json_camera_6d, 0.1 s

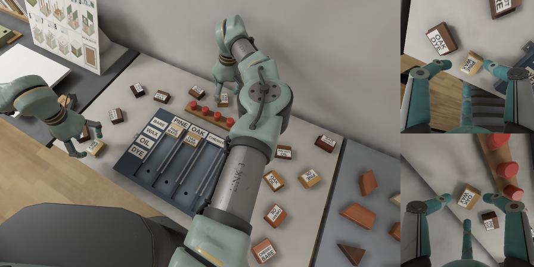R 89 -155 756, 2 47 88, -100 1 2, 67, tips 0 -41 147, 36 21 147, -36 21 147. L -374 26 667, 2 47 88, 85 -47 23, 67, tips 0 42 147, 36 -21 147, -36 -21 147. Base. Camera 655, -2 -47 -88
{"right": {"position": [0.089, -0.155, 0.756], "rotation": [-0.006, 0.882, -0.472, -1.000, 0.006, 0.024], "gripper": 0.067, "thumb": [0.000, -0.041, 0.147], "index": [0.036, 0.021, 0.147], "middle": [-0.036, 0.021, 0.147]}, "left": {"position": [-0.374, 0.026, 0.667], "rotation": [-0.524, -0.748, 0.407, 0.851, -0.471, 0.231], "gripper": 0.067, "thumb": [0.000, 0.042, 0.147], "index": [0.036, -0.021, 0.147], "middle": [-0.036, -0.021, 0.147]}, "base": [0.000, 0.000, 0.000]}

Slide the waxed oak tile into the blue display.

{"right": {"position": [0.089, -0.151, 0.763], "rotation": [-0.007, 0.882, -0.472, -1.000, 0.005, 0.024], "gripper": 0.066, "thumb": [0.000, -0.042, 0.147], "index": [0.036, 0.021, 0.147], "middle": [-0.036, 0.021, 0.147]}, "left": {"position": [-0.373, 0.026, 0.667], "rotation": [-0.524, -0.748, 0.408, 0.851, -0.471, 0.231], "gripper": 0.067, "thumb": [0.000, 0.042, 0.147], "index": [0.036, -0.021, 0.147], "middle": [-0.036, -0.021, 0.147]}, "base": [0.000, 0.000, 0.000]}
